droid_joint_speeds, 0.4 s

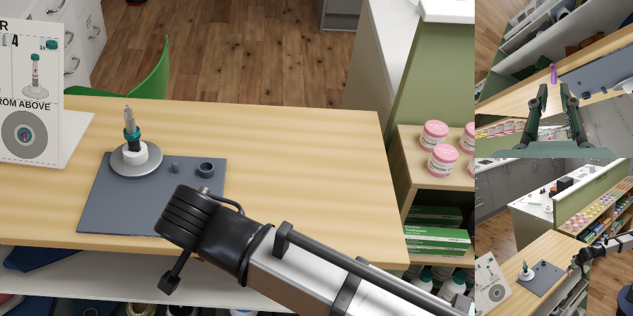R joints 27 92 89 89 -29 -83 93, 596 -403 62, -9 -50 -86, 89 -44 16, 23. Torso joints 608. Camera 537 109 762, 4 -72 -70, -100 -7 2

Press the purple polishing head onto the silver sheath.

[0.01, -0.02, 0.001, 0.001, 0.01, 0.02, 0.02, 0.76, 0.000]
